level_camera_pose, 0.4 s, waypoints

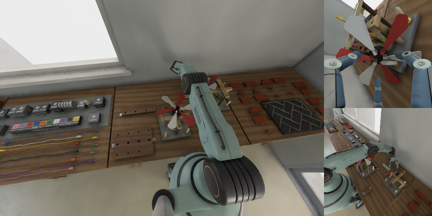R 320 644 596, 85 44 -29, -41 90 14, 89, tips 0 -53 147, 46 26 147, -45 26 147. Base. Camera 755, 0 86 51, 100 0 0
R580661399585544471459590514089t500500500i500500500m500500500 B500500500

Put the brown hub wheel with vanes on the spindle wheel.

R592667394585545472457589513090
